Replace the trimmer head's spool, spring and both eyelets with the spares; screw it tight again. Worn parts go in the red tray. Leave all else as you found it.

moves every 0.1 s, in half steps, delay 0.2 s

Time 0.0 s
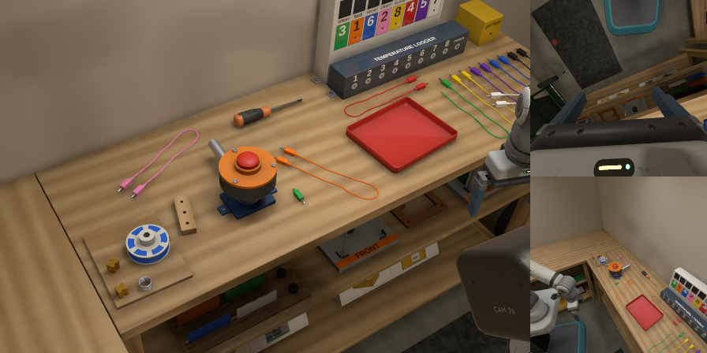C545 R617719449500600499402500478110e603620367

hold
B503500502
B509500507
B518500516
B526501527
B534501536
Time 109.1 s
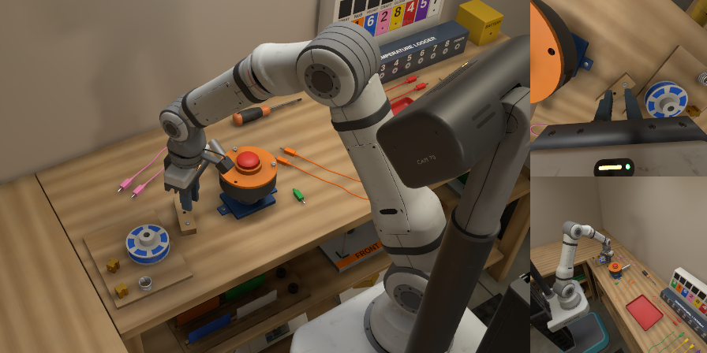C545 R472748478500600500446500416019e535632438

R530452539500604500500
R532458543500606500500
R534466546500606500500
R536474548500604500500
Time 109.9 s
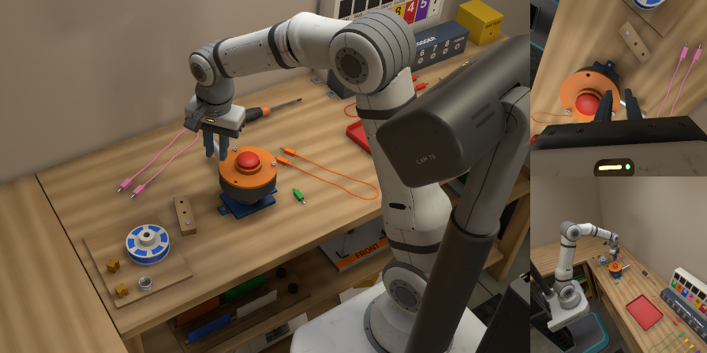C545 R486732497500600500414500551019e545629442

R526524534500576500500
R516534520500548500500
R508534510500524500500
R503524502
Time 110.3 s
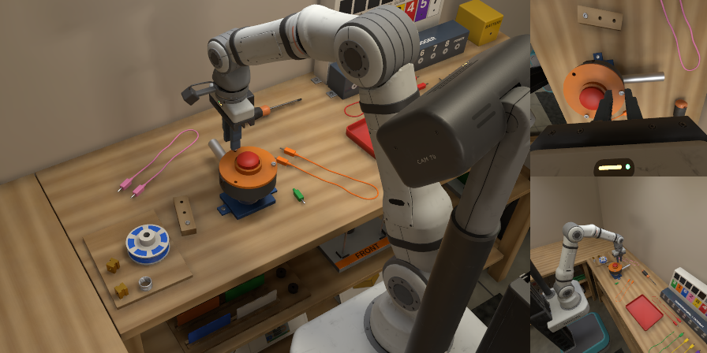C545 R492735506500600499460501592019e545631446

R500514500503502499480
R500506500
R501502498500500500500
hold
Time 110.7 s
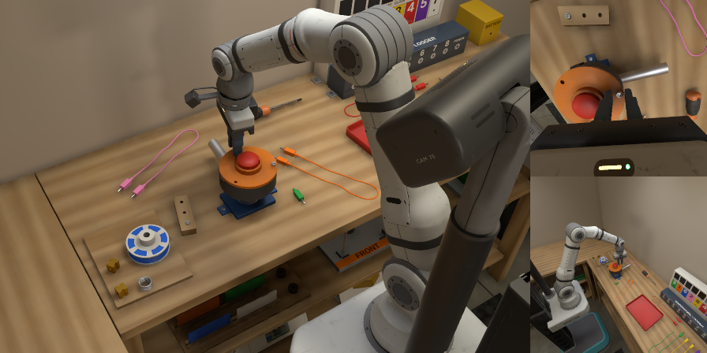C545 R492740506500600500466500594016e544632447

hold
hold
R501498498498450499500
R502496497498402499500
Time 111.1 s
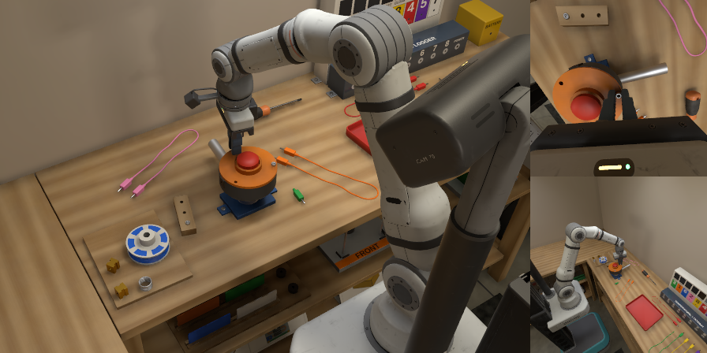C545 R492740507500600500466500594009e544632447

R502496497500382500500
R502496497500382500500
R502496497501382498500
R503496495499382497500
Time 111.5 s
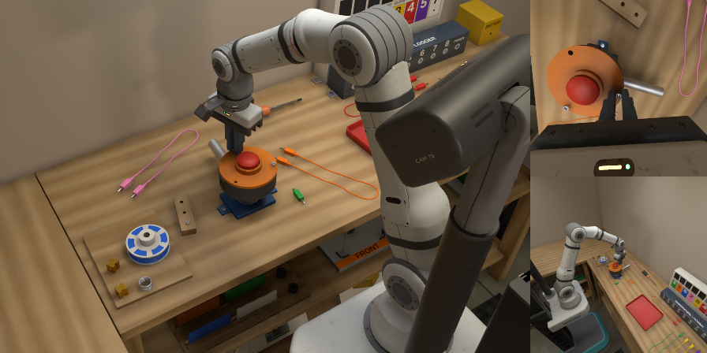C545 R492740507500600500410500543009e545632447

R505496496499382497500
R505496496498380499500
R505496496498380499500
R505496496499382497500
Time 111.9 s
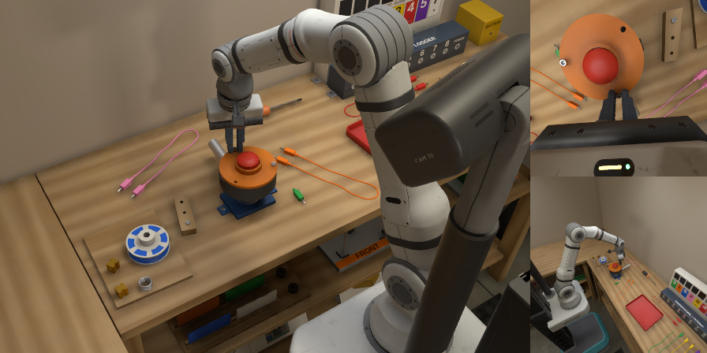C545 R492740507500600500409500459009e545632447

R507496497499382497500
R506496499499382497500
R506496499499382497500
R506498499499380497500
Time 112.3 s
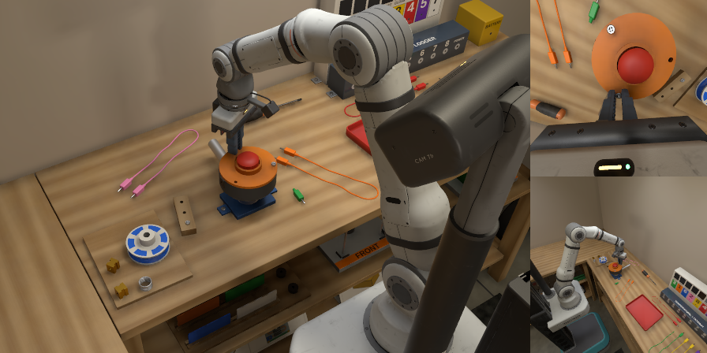C545 R492739507500600500472500404009e545632447

R506498499501380498500
R504498501500382500500
R504498501499382497500
R502498501499390497500
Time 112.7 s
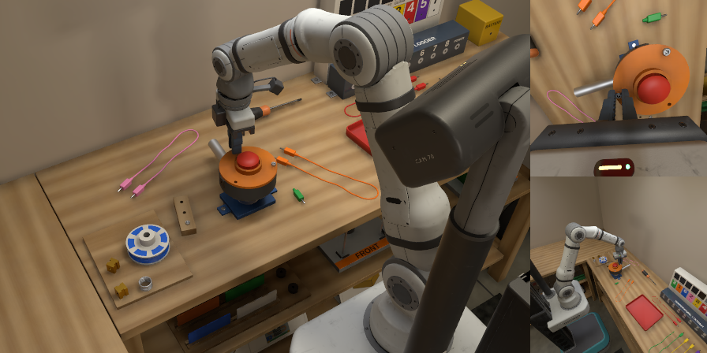C545 R493739507500600500555500417009e545631447

R498500499500430500500
R500500500502472501500
hold
R500500500500500500500
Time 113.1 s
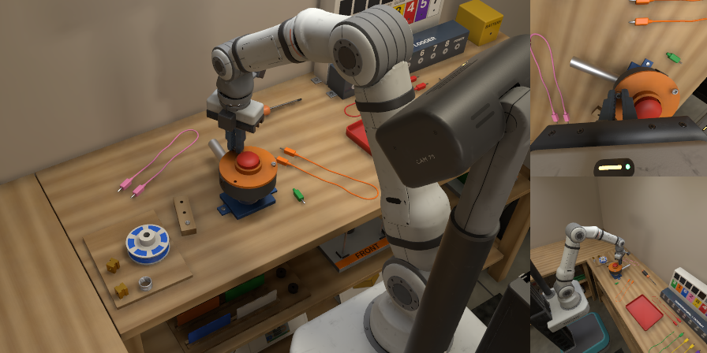C545 R493739507500600500590500456009e545632447

hold
R500496500
R500492500
R500488500
R498482499500502500500
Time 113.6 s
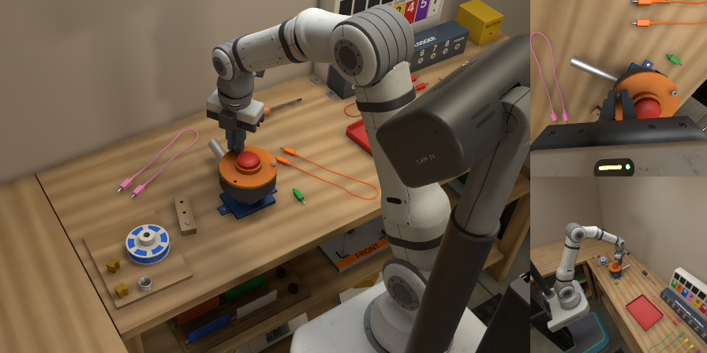C545 R493738507500600500590500457009e545631447

R490474493500510500500
R477472485500524500500
R451482470500550500500
R428498457500574500500
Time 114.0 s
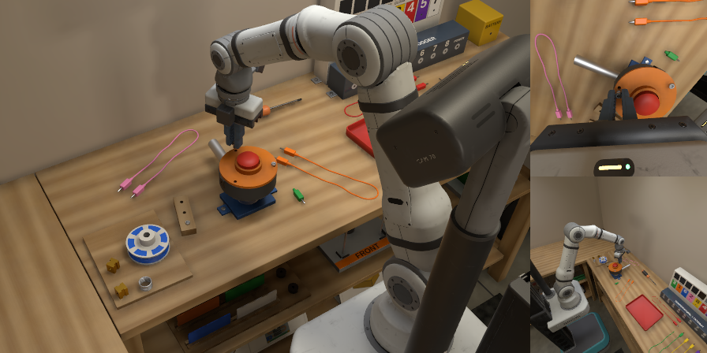C545 R491734505500600500586500449009e545631445

R418524450499592502500
R419550451499600502500
R427570454499600502500
R437580461499592502500
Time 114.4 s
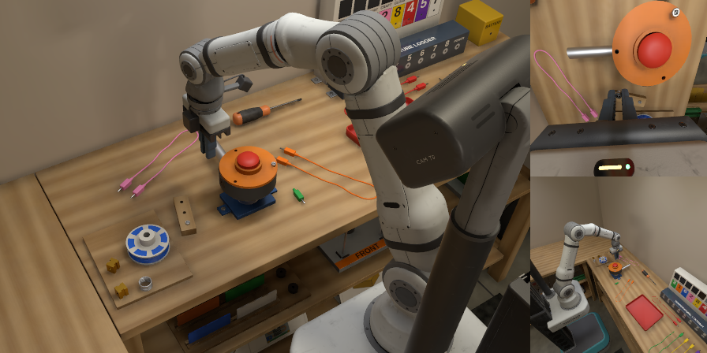C545 R475738496501600500540500408009e537634444

R457578471499568502500
R475566483500542500500
R488546492500520500500
R497528498
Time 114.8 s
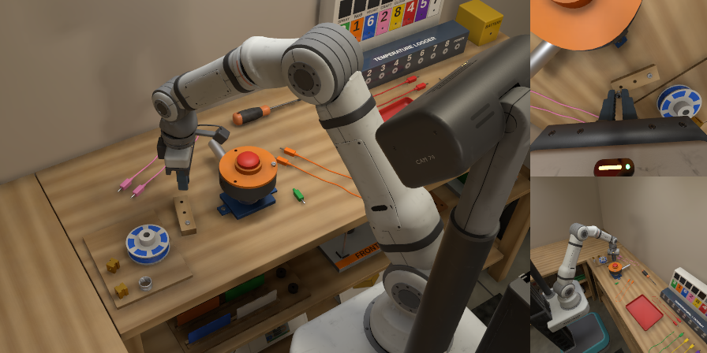C545 R465754489501600500490500401009e526641447

R500512500
hold
hold
hold
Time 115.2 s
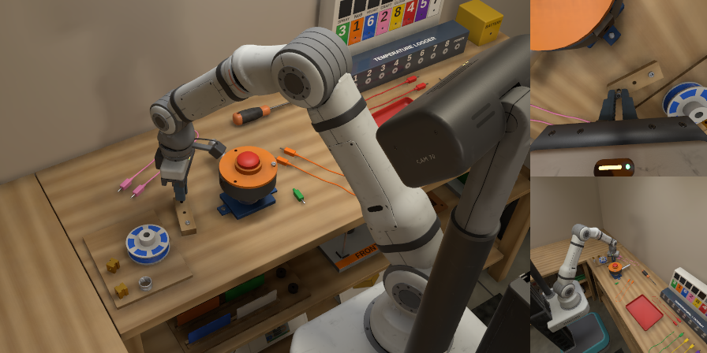C545 R464758489501600500487500401009e524642448

hold
R500502500
R498504499
R498508499
R498508499
R500508500
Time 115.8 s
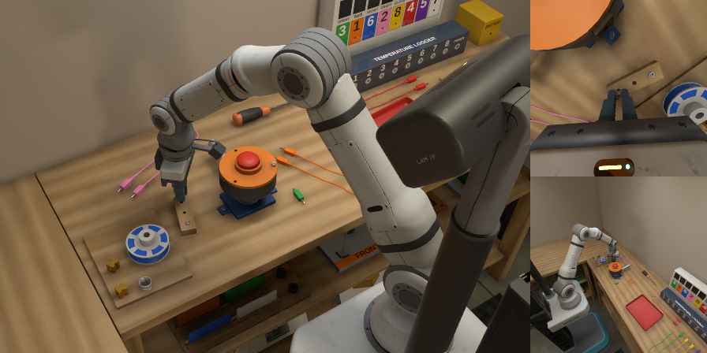C545 R464759489501600499487500401009e523643448

R500508500
R500508500
R500508500
R500510500
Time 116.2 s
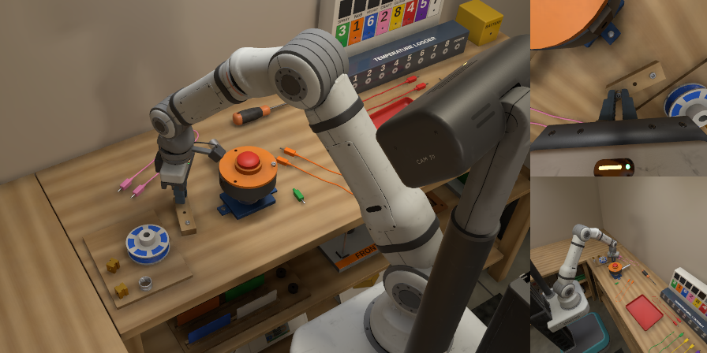C545 R464761489501600500487500401009e523643448

R500510500
R500506500
hold
hold
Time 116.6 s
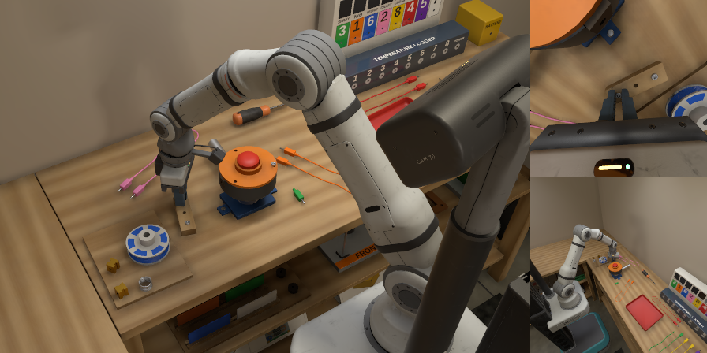C545 R464763489501600499487500401009e522644449

R500500500500500500510
hold
hold
hold
R500498500
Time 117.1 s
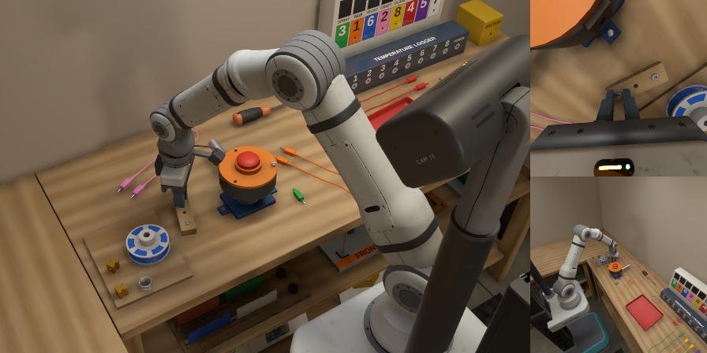C545 R464763489501600499487500401019e522644449

R500488500
R503474499502504501500
R509454501500514500500
R518438502500530500500
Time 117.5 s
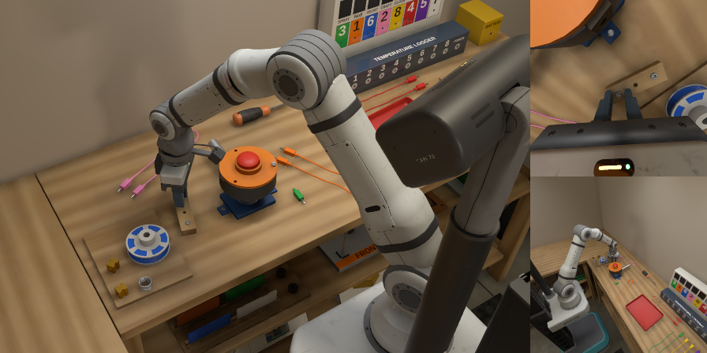C545 R464760489500600500486500401019e523643448

R531430504500560500500
R544430505500584500500
R552434505499598502500
R553436506499602502500
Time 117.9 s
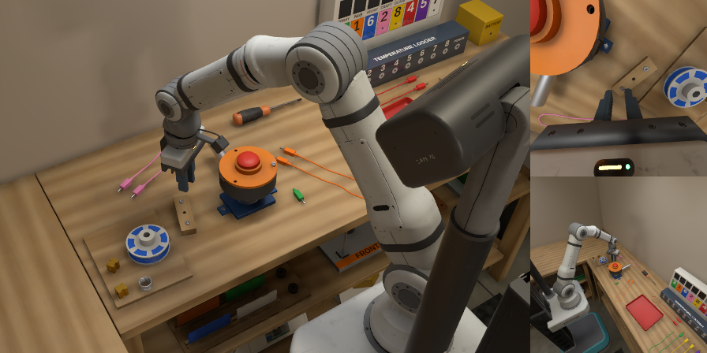C545 R470746490500600500448500414019e532636444

R559442508500604500500
R564450509498604499500
R571462509498606499500
R577474510500606500500
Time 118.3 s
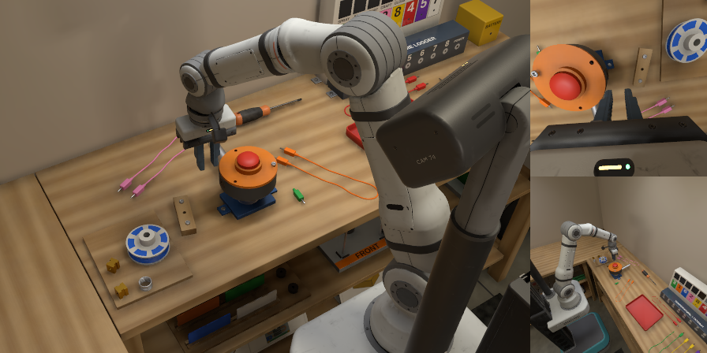C545 R482734491499600500404499473019e544629439

R582486511500606500500
R584496510500604500500
R583502509498604499500
R577508510500600500500
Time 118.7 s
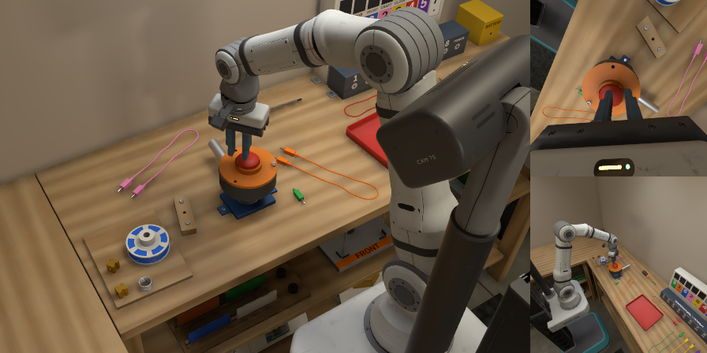C545 R499731494499600500413499549019e554625435

R559520508500586500500
R543532504500566500500
R522536503500540500500
R509534501501518498500
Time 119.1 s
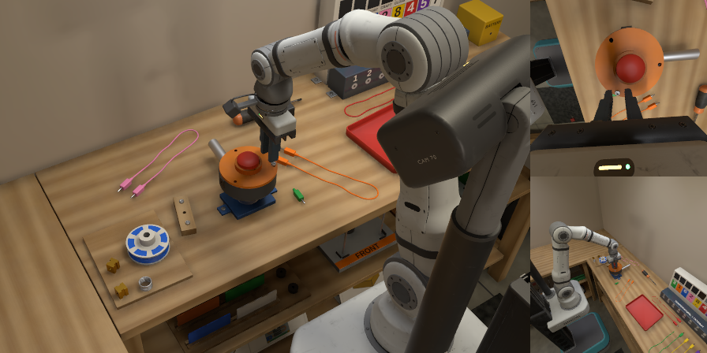C545 R513735495499600500458500591019e559624434

R500524500
R498514499500500500480
hold
hold
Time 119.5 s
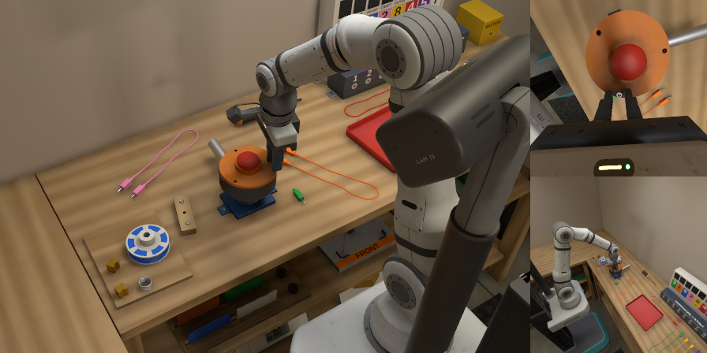C545 R514740495500600500466500594018e558624436

hold
hold
hold
R501498498498452499500
R501496498498404499500
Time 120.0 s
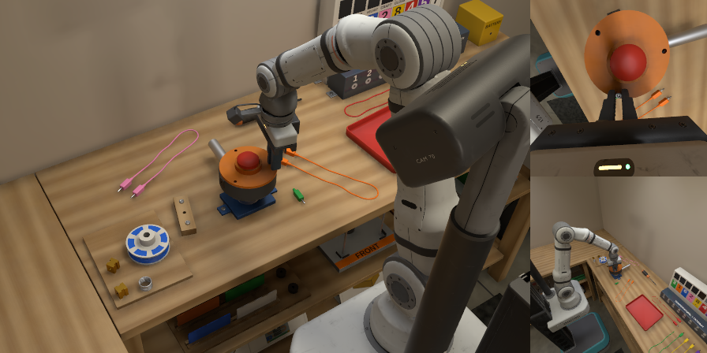C545 R513740496499600501466499594009e558625436

R502496497500382500500
R502496497501380498500
R502496497501380498500
R502496497499382497500
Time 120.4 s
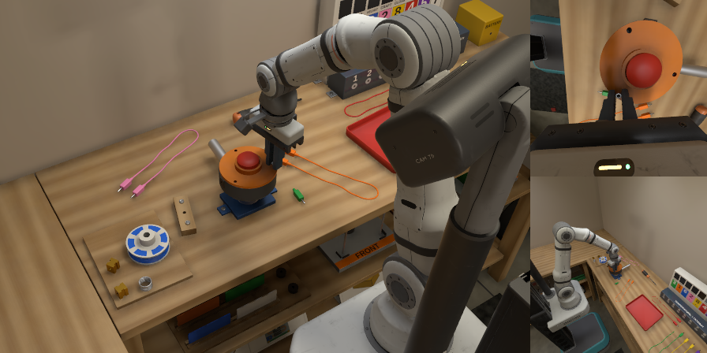C545 R513740496499600500415499553009e558625436

R502496497498382499500
R503496495498380499500
R503496495499380497500
R503496495501380498500
